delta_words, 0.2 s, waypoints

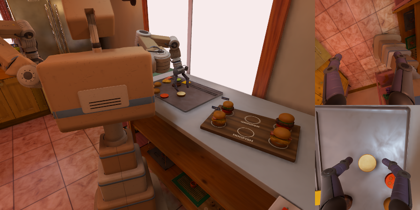R 147 502 1133, 20 94 -28, -82 0 -57, 73, tips 0 -45 146, 0 45 147. L -701 364 994, 0 100 0, 97 0 24, 126, tips 0 75 146, 0 -74 147. Base. Camera 572, -3 49 87, 100 5 0

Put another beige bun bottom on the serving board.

R right 1 near 2 tipaway 0 open 1t500500500i500501500 L right 1 up 1 near 2 tipaway 0 B509503507
